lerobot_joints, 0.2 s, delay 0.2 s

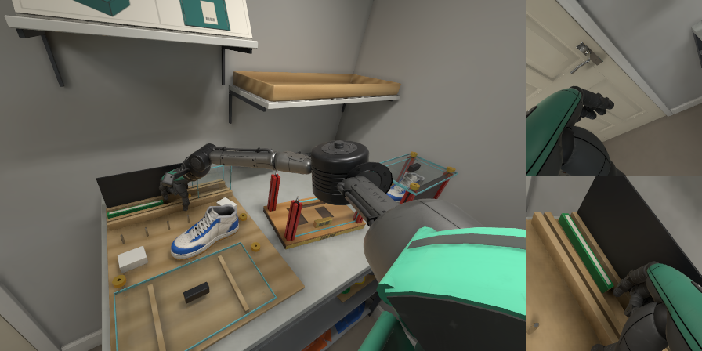R joints 92 43 -99 66 87 -36 6, 689 -241 41, 6 2 -100, 94 34 7, 44, tips 15 6 125, 15 87 126, 6 44 74, -10 40 66, -21 39 59. L joints 90 66 -38 116 79 -106 40, 445 286 370, 0 1 -100, -100 0 0, 96, tips 15 12 123, 21 -106 124, 4 -106 125, -13 -107 122, -28 -104 102. Torso joints 237. Base. Head -42 26. Camera 129 -61 491, 61 -60 -52, -66 -75 9
{"right_j1.pos": 91.6, "right_j2.pos": 42.8, "right_j3.pos": -98.8, "right_j4.pos": 66.5, "right_j5.pos": 86.9, "right_j6.pos": -35.7, "right_j7.pos": 6.3, "right_grip.pos": 46, "right_thumb_x.pos": 15.3, "right_thumb_y.pos": 6.0, "right_thumb_z.pos": 124.5, "right_index_x.pos": 15.4, "right_index_y.pos": 87.1, "right_index_z.pos": 125.5, "right_middle_x.pos": 6.1, "right_middle_y.pos": 43.7, "right_middle_z.pos": 74.2, "right_ring_x.pos": -9.5, "right_ring_y.pos": 40.1, "right_ring_z.pos": 66.0, "right_little_x.pos": -20.9, "right_little_y.pos": 39.2, "right_little_z.pos": 59.3, "left_j1.pos": 90.3, "left_j2.pos": 66.5, "left_j3.pos": -37.9, "left_j4.pos": 115.9, "left_j5.pos": 79.2, "left_j6.pos": -106.2, "left_j7.pos": 40.0, "left_grip.pos": 100, "left_thumb_x.pos": 15.1, "left_thumb_y.pos": 12.0, "left_thumb_z.pos": 123.1, "left_index_x.pos": 21.1, "left_index_y.pos": -105.7, "left_index_z.pos": 124.2, "left_middle_x.pos": 4.0, "left_middle_y.pos": -106.2, "left_middle_z.pos": 125.3, "left_ring_x.pos": -12.5, "left_ring_y.pos": -106.9, "left_ring_z.pos": 121.5, "left_little_x.pos": -28.1, "left_little_y.pos": -104.4, "left_little_z.pos": 102.2, "t1.pos": 236.9, "forward.pos": 0.0, "left.pos": 0.0, "turn_left.pos": 0.0, "pan.pos": -41.7, "tilt.pos": 25.9}

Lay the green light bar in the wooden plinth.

{"right_j1.pos": 90.5, "right_j2.pos": 40.1, "right_j3.pos": -99.1, "right_j4.pos": 65.2, "right_j5.pos": 84.7, "right_j6.pos": -34.7, "right_j7.pos": 9.1, "right_grip.pos": 46, "right_thumb_x.pos": 15.3, "right_thumb_y.pos": 5.8, "right_thumb_z.pos": 124.5, "right_index_x.pos": 15.4, "right_index_y.pos": 87.1, "right_index_z.pos": 125.5, "right_middle_x.pos": 6.5, "right_middle_y.pos": 43.2, "right_middle_z.pos": 74.3, "right_ring_x.pos": -9.5, "right_ring_y.pos": 40.1, "right_ring_z.pos": 66.0, "right_little_x.pos": -21.5, "right_little_y.pos": 39.2, "right_little_z.pos": 58.9, "left_j1.pos": 90.3, "left_j2.pos": 66.5, "left_j3.pos": -37.9, "left_j4.pos": 115.8, "left_j5.pos": 79.2, "left_j6.pos": -106.2, "left_j7.pos": 40.0, "left_grip.pos": 100, "left_thumb_x.pos": 15.1, "left_thumb_y.pos": 12.0, "left_thumb_z.pos": 123.1, "left_index_x.pos": 21.1, "left_index_y.pos": -105.7, "left_index_z.pos": 124.2, "left_middle_x.pos": 4.0, "left_middle_y.pos": -106.2, "left_middle_z.pos": 125.3, "left_ring_x.pos": -12.5, "left_ring_y.pos": -106.9, "left_ring_z.pos": 121.5, "left_little_x.pos": -28.1, "left_little_y.pos": -104.4, "left_little_z.pos": 102.2, "t1.pos": 236.9, "forward.pos": 0.0, "left.pos": 0.0, "turn_left.pos": 0.0, "pan.pos": -41.7, "tilt.pos": 25.9}
